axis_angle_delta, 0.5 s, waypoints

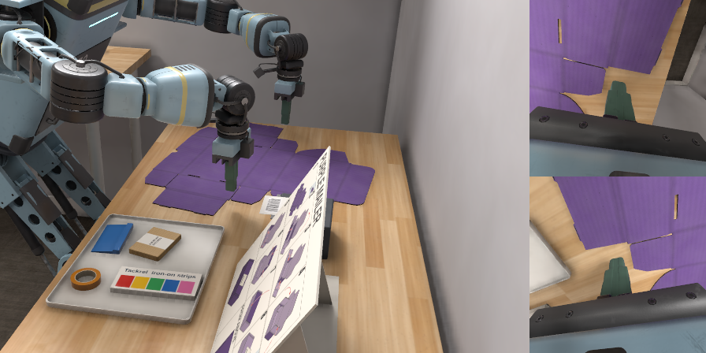R 565 -276 55, 0 0 -100, 14 99 0, 0. L 622 157 54, -1 0 -100, 12 99 0, 0. Base. Camera 815 -1403 656, -14 88 -45, 98 18 4

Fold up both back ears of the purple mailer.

right position: 1.7 0.0 -4.7; rotation: -0.02 -1.00 0.06 0.4
left position: 1.5 -0.4 -4.4; rotation: 0.06 -1.00 0.03 0.4
base: 0.0 0.0 0.0
